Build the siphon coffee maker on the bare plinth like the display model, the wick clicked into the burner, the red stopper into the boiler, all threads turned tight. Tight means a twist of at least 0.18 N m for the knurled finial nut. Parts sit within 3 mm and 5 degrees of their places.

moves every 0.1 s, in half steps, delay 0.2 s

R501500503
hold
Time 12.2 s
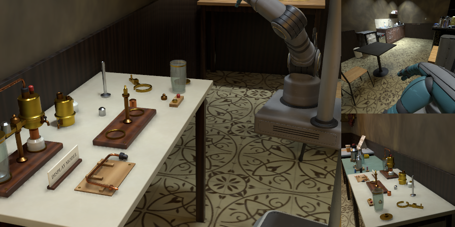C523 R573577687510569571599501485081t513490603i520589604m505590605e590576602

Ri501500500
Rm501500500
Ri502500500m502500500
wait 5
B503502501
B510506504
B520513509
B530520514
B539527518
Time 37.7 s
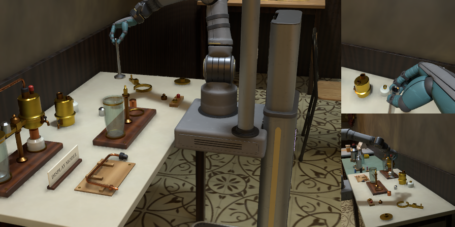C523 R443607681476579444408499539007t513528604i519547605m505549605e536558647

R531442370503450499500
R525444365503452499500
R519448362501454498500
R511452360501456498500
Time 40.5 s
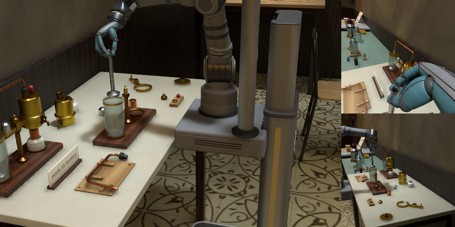C523 R446599609520582447407500464007t512528604i519546605m505549604e529557610

R495504491e495502491
R497504492
hold
R500504500
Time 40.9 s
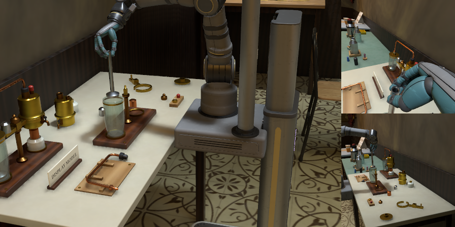C523 R446600608521582447407500464007t512528604i519546605m505549604e529557609

R499514502
R499530502
R499552502
R499572502e492498516
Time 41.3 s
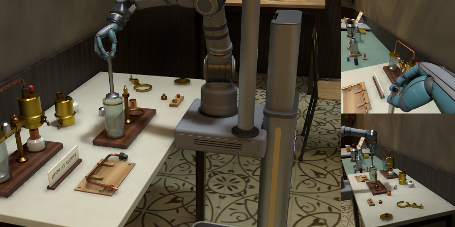C523 R446601608520582447407500464007t512528604i519546605m505549604e529557609

R499586502e489496522
R499594502e485498526
R499596502e478500522
R499592502e468506506
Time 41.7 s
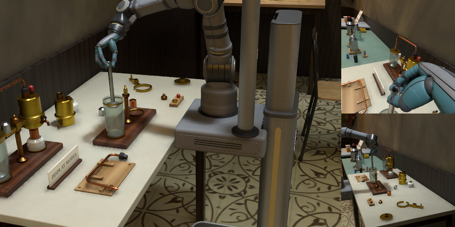C523 R445613608521582447407500464007t512528604i519546605m505549604e527556613

R499582502
R499568502
R499552502
R499536502
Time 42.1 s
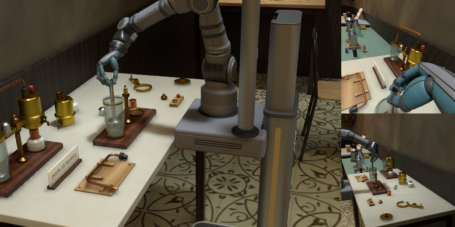C523 R445627608521582447407500464007t512528604i519546605m505549604e522557613

R501520503
hold
hold
R499500502
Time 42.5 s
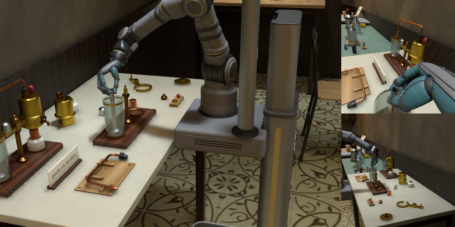C523 R445633608521582447407500464007t512528604i519546605m505549604e519559611

hold
hold
hold
R501498503
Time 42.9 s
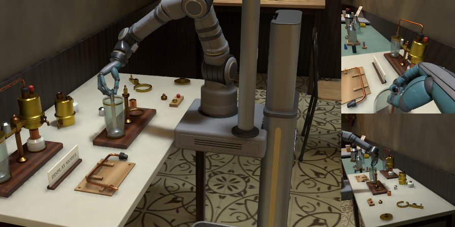C523 R446633608521582447407500464007t512528604i519546605m505549604e519559611

Rt501516494m500492497
hold
R501500503
R501504503
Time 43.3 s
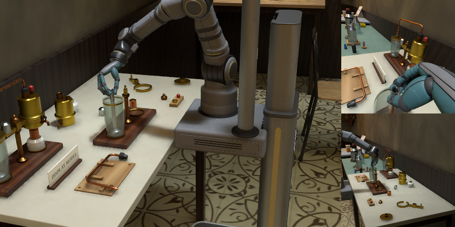C523 R446633608521582447407500464007t512528604i519546605m505550605e519559611

R499508502
R499508502
hold
hold
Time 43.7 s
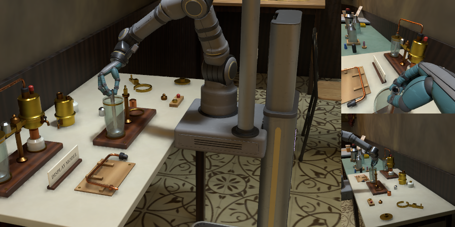C523 R446634608521582447407500464007t512528604i519546605m505550605e519559610

hold
R501496503
R499494502
hold
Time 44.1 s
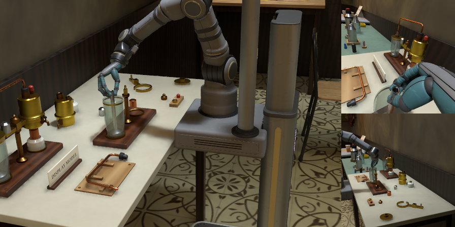C523 R446634608521582447407500464007t512528604i519546605m505550605e518559610

R499496502
hold
hold
R497500505
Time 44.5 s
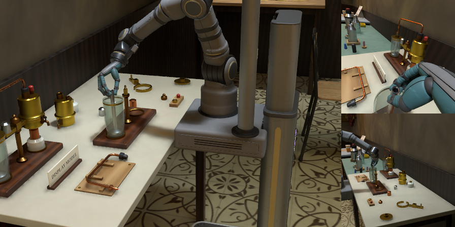C523 R446634608521582447407500464007t512528604i519546605m505550605e519559611

R496502507
hold
hold
hold
R499500502
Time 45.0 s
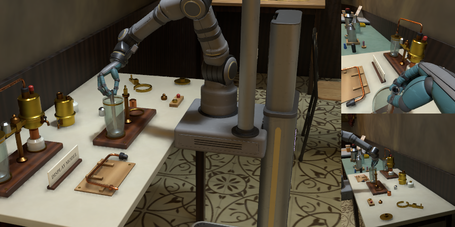C523 R445634609521582447407500464007t512528604i519546605m505550605e518559610

R500502500t502516494m500491495
hold
hold
hold
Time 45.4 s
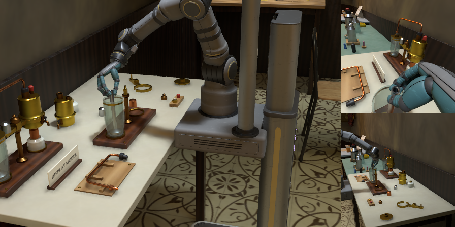C523 R445634609521582447407500464007t512528604i519546605m505550605e518559610

R499498502
hold
hold
hold
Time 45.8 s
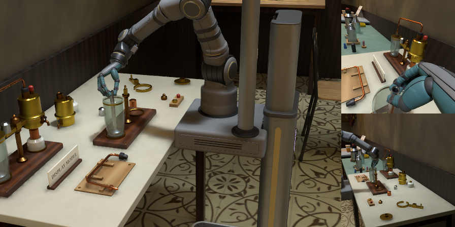C523 R445635608521582447407500464007t513528604i519546605m505549604e518559610

R500498500
hold
R501498498
R500500500
hold
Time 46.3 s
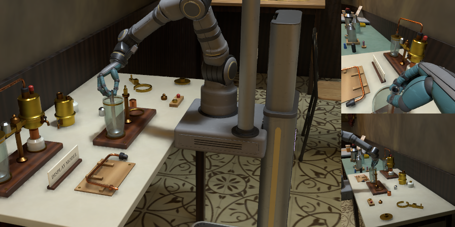C523 R445634608521582447407500464007t513528604i519546605m505549604e518559610

hold
hold
R499500502t501512496i499495498m500494497
R499502502t500504499i500498499m500498499
Rt500499500i500501500m500501500
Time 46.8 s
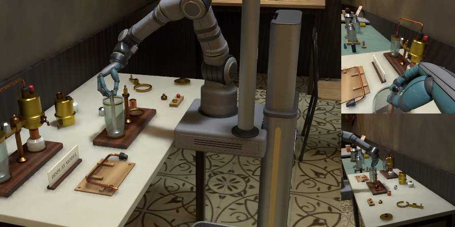C523 R445635608521582447407500464007t513528604i519546605m506549604e518559610

R500498500t500499500i500501500
Rt500498500i500502500m500502500
R499494502t500498500i500502500m500502500
R498484508t500495500i500507500m500506500
